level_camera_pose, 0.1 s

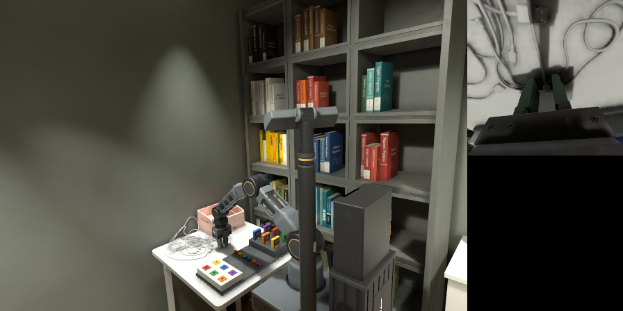R -107 742 1359, 0 100 0, 80 0 60, 26. Base. Camera 762, -1 18 98, 100 6 0
R473686590500600500580500560026 B500500500

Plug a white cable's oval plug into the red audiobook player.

hold
